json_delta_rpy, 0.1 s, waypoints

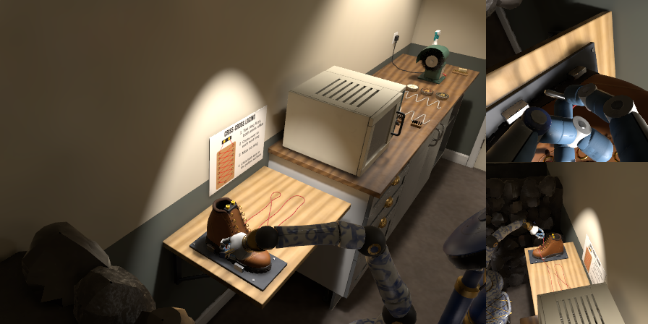R 665 159 938, 67 -17 -72, 39 -75 54, 14, tips 0 28 103, 6 2 147, -10 1 148. Base. Camera 121 1125 2038, 38 -75 -54, -87 -48 5

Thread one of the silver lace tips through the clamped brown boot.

{"arm": {"position": {"x": -6.5, "y": -5.7, "z": -0.8}, "rotation": {"roll": -12.8, "pitch": 9.4, "yaw": 18.6}, "grip": 0.00, "thumb": {"thumb_x": 0.0, "thumb_y": 0.1, "thumb_z": -0.8}, "index": {"index_x": -12.9, "index_y": -1.4, "index_z": -6.5}, "middle": {"middle_x": 12.4, "middle_y": -1.7, "middle_z": -5.1}}, "base": {"forward": -0.1, "left": 0.3, "turn_left": 0.0}}
